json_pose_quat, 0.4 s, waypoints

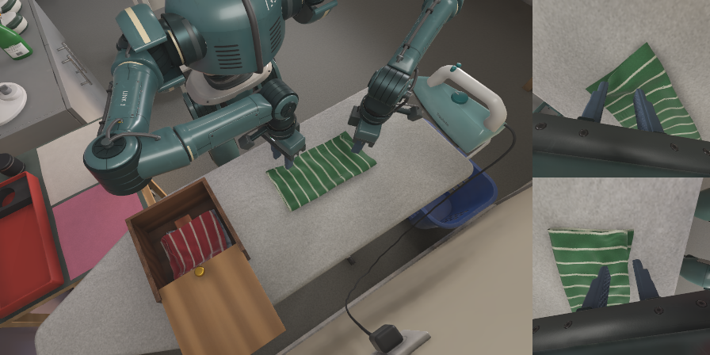R 350 -58 172, 7 0 -100, -98 -18 -7, 33. L 413 132 172, -7 -1 -100, 62 -78 -3, 38. Base. Camera 660 -255 813, -40 19 -90, 52 85 -6
{"right": {"position": [0.350, -0.058, 0.172], "rotation": [0.021, -0.767, 0.640, -0.028], "gripper": 0.033}, "left": {"position": [0.413, 0.132, 0.172], "rotation": [0.005, -0.943, -0.331, 0.034], "gripper": 0.038}, "base": [0.000, 0.000, 0.000]}

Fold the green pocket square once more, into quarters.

{"right": {"position": [0.358, 0.043, 0.174], "rotation": [0.012, -0.938, 0.341, -0.054], "gripper": 0.037}, "left": {"position": [0.450, 0.139, 0.165], "rotation": [-0.001, -0.997, -0.031, 0.074], "gripper": 0.041}}
